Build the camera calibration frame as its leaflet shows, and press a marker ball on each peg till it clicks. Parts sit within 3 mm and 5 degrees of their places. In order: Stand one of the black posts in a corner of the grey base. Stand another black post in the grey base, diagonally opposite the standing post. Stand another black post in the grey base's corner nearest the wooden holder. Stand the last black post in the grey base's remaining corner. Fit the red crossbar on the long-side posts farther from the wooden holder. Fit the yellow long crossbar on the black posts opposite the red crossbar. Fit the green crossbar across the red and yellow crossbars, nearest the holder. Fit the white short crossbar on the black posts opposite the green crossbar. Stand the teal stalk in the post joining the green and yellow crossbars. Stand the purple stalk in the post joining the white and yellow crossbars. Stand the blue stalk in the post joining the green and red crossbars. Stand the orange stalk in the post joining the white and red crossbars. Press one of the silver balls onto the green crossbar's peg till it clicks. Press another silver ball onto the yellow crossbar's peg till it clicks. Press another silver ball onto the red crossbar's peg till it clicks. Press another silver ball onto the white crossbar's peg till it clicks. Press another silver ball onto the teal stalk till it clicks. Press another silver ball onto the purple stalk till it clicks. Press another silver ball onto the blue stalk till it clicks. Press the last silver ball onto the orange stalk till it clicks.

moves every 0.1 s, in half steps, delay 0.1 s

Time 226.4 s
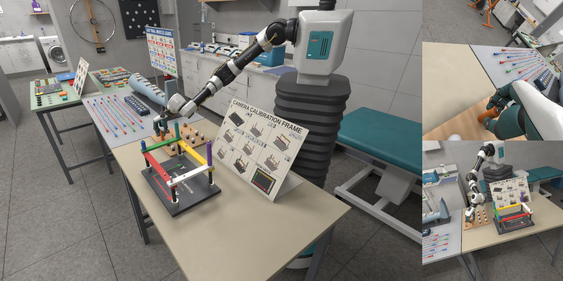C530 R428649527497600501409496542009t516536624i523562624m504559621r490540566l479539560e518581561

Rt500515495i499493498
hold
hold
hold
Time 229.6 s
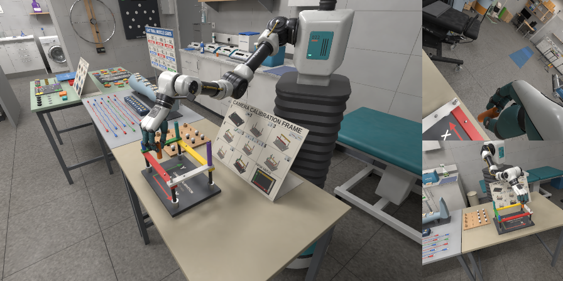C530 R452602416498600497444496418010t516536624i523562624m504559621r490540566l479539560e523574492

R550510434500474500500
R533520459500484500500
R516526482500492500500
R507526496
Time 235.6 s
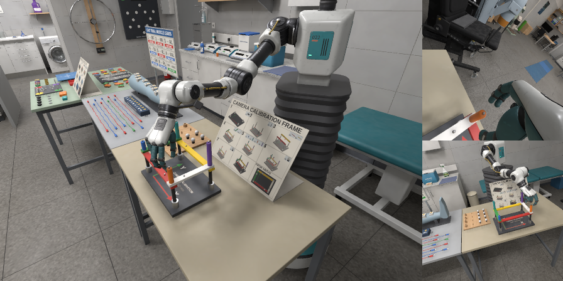C530 R459605406501600499462500408051t515514624i523580625m506580625r490540566l479539560e525566483

R447446595500464498500
R447452602500464498500
R452458605500466500500
R461462609500466500500
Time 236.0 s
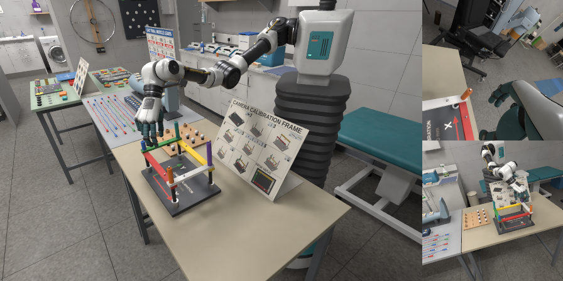C530 R449595423501600499484500401051t515514624i523580625m506580625r490540566l479539560e513561493

R472470612500464500500
R479474616500464500500
R486480621500464500500
R497486622500466500500
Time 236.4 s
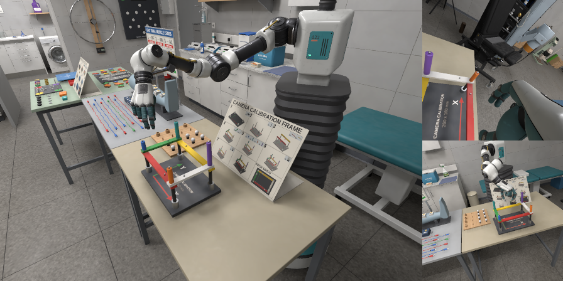C530 R441589445501600500508500400051t515514624i523580625m506580625r490540566l479539560e505557506

R507496622501466498500
R517506621502464500500
R526520615500464500500
R534536611500466500500
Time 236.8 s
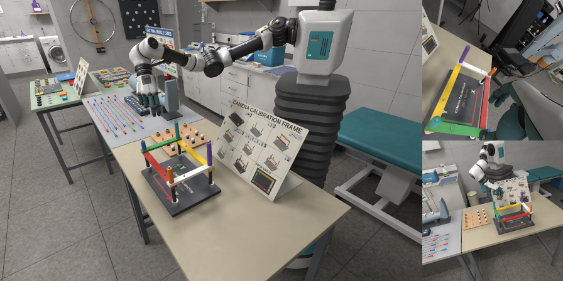C530 R441588468500600500531500405051t515514624i523580625m506580625r490540566l479539560e500557525

R540550603500466498500
R546562594500466498500
R550572585500464498500
R552580576501466498500
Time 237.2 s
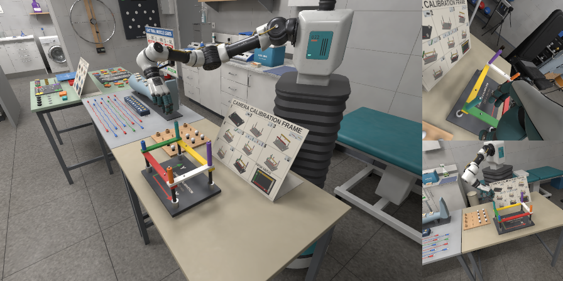C530 R448598488500600500553500415051t515514624i523580625m506580625r490540566l479539560e499555549

R552586568500466500500
R553590563500466500500
R554588559500466500500
R553588557500466500500
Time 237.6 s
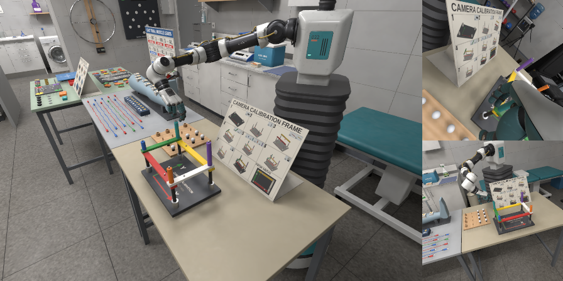C530 R457615502500600500572500430051t515514624i523580625m506580625r490540566l479539560e501551561

R553588555500466500500
R550586554500466500500
R542576545502472500500
R530562532502478500500
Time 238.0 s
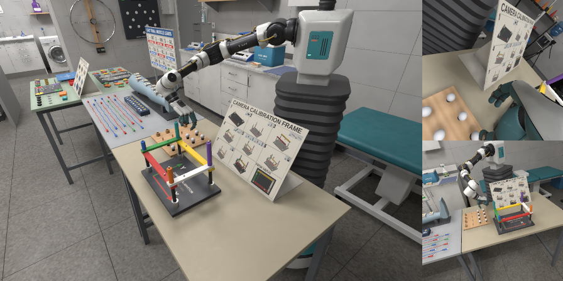C530 R467633513500600500586500448051t515514624i523580625m506580625r490540566l479539560e504555565

R519546518500486500500
R510534506500494500500
R504522501
hold
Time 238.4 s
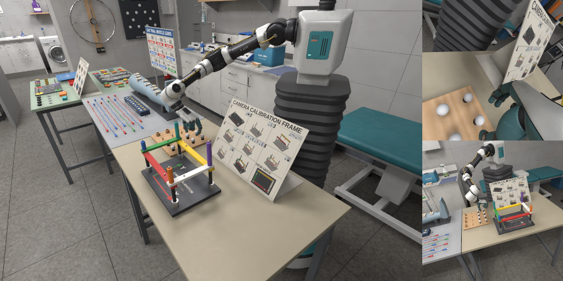C530 R471644517500600500591500458051t515514624i523580625m506580625r490540566l479539560e508564564

hold
hold
hold
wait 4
R503512497t500512500i500488500m500489500
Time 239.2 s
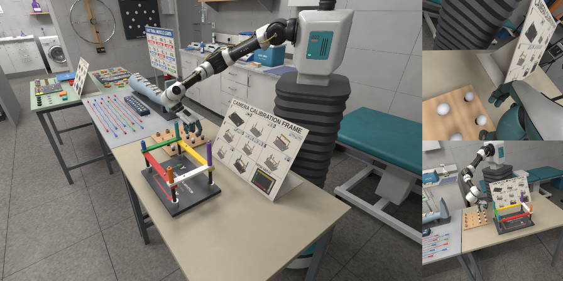C530 R471645517500600500591500458051t515514624i523580625m506580625r490540566l479539560e508566563

R503526497
R503536497t500512500i500488500m500488500
R502532500t500510500i500490500m500489500
R504524499t500505500i500496500m500496500
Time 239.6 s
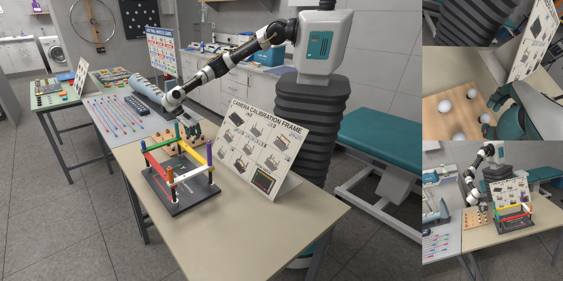C530 R470651517500600500591500458027t515526624i524567625m506568625r490540566l479539560e510570560

R504514499i500496500m500495500
Rm500499500
Rt501510497i499494498m500495498r500500499l500500498
Rt502519494i499491497m500492497r500500497l500500497
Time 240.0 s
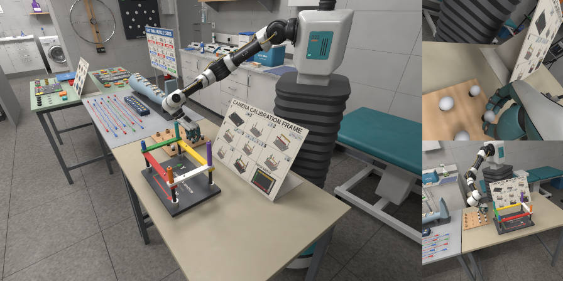C530 R471654517500600500591500458019t515529625i524563625m506563625r490540566l479539560e511574558

Rm500492497
Rm500492497r500500497l501500497
Rt501516495i498491498r500500497
Ri498492498l501501498
R502490500t501511497i499494498m500495498r500500497l500500498
